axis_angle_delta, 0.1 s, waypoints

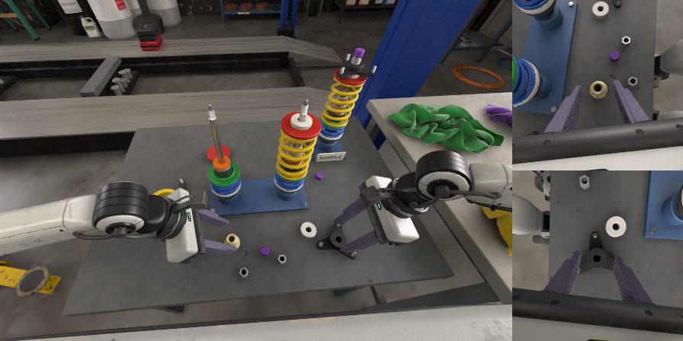R 322 -237 778, 2 25 -97, 100 -6 0, 61. L 330 57 791, 13 -47 -87, -97 -26 0, 58. Base. Head -3 52. Camera 145 -5 1283, 61 -4 -79, -6 -100 0

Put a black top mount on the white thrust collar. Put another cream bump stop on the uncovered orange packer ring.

right position: 0.0 0.4 -3.2; rotation: -0.70 0.52 -0.49 0.2; gripper: 5.5
left position: 0.4 -1.0 -4.0
base: 0.0 0.0 0.0
head: -0.3 -0.2
